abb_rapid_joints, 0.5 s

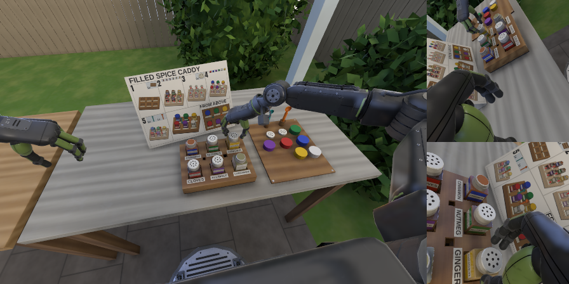R joints 90 53 -102 96 104 -43 -24, 509 -175 104, -1 1 -100, 50 86 1, 45, tips 15 15 125, 24 75 125, 6 75 126, -10 42 59, -22 40 54. L joints 74 76 -62 98 119 -82 -58, 412 332 211, -1 0 -100, -17 99 0, 61, tips 15 -9 125, 24 -85 126, 6 -85 125, -10 -40 66, -21 -39 60. Torso joints 455. Base. Head -11 50. Camera 99 -14 571, 63 -12 -77, -19 -98 0
T_ROB_R: MoveAbsJ [90.1,52.7,-102.2,96.4,103.9,-42.6,-23.7], vmax, fine, tool0;
T_ROB_R: g_MoveTo 45.3;
T_ROB_R: Set_thumb [15.4,15.0,124.8];
T_ROB_R: Set_index [24.2,75.3,125.4];
T_ROB_R: Set_middle [6.0,75.4,125.5];
T_ROB_R: Set_ring [-10.3,41.5,59.4];
T_ROB_R: Set_little [-21.6,40.3,53.8];
T_ROB_L: MoveAbsJ [73.6,75.9,-62.5,98.3,119.2,-82.4,-57.6], vmax, fine, tool0;
T_ROB_L: g_MoveTo 60.9;
T_ROB_L: Set_thumb [15.1,-8.8,124.7];
T_ROB_L: Set_index [24.1,-84.6,125.5];
T_ROB_L: Set_middle [6.2,-84.8,125.5];
T_ROB_L: Set_ring [-9.6,-40.4,66.0];
T_ROB_L: Set_little [-21.4,-38.8,59.7];
Set_torso [454.8];
Set_base [0.0,0.0,0.0];
Set_head [-10.9,50.0];

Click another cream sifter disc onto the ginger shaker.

T_ROB_R: MoveAbsJ [94.1,54.2,-102.8,98.1,102.4,-50.7,-21.0], vmax, fine, tool0;
T_ROB_R: g_MoveTo 59.2;
T_ROB_R: Set_thumb [15.4,10.0,124.8];
T_ROB_R: Set_index [24.2,84.3,125.3];
T_ROB_R: Set_middle [6.0,83.7,125.4];
T_ROB_R: Set_ring [-10.2,41.5,63.5];
T_ROB_R: Set_little [-20.8,38.7,59.3];
T_ROB_L: g_MoveTo 61.1;
T_ROB_L: Set_thumb [15.1,-8.4,124.7];
T_ROB_L: Set_index [24.2,-84.7,125.5];
T_ROB_L: Set_middle [6.2,-85.7,125.4];
T_ROB_L: Set_ring [-9.6,-40.5,65.5];
T_ROB_L: Set_little [-21.2,-38.8,59.7];
Set_head [-10.7,50.0];
